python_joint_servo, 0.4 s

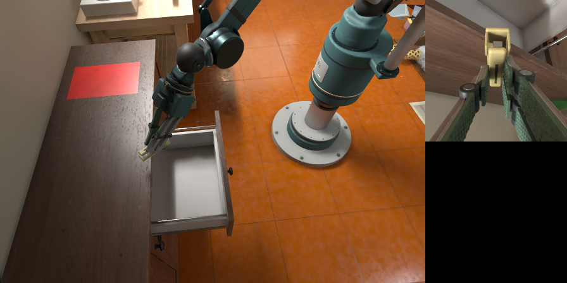R joints -28 36 130 7 51 -10, 953 526 896, 51 38 -77, -59 81 0, 20. Torso joints 57. Camera 782 995 1617, -3 -53 -85, -100 10 -2
arm.servo_j([-0.493, 0.637, 2.270, 0.115, 0.890, -0.177])
arm.gripper.move(0.020)
torso.move(0.057)

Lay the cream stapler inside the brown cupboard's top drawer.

arm.servo_j([-0.621, 0.582, 2.357, -0.182, 0.918, 0.295])
arm.gripper.move(0.000)
